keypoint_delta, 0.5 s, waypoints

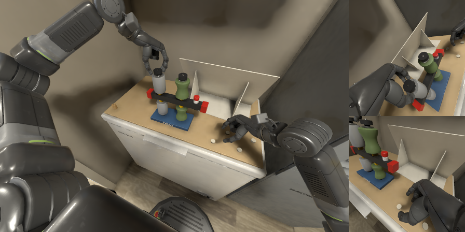R 196 397 267, -50 87 8, 15 0 99, 32, tips 16 15 124, 15 79 125, 6 43 74, -10 40 66, -22 39 59. L -76 217 458, -1 100 0, -83 -1 -55, 38, tips 15 -20 124, 24 -73 125, 6 -74 126, -10 -40 59, -22 -42 53. Base. Head 23 44. Camera 1357, -2 74 68, 100 2 0

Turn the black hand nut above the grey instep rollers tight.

R501501501501500503499500494t501500500i500500500m500500500r500500500l500500500 L500500501553500472455500524t500501500i500501500m500500500r500500505l500502505 B500500500
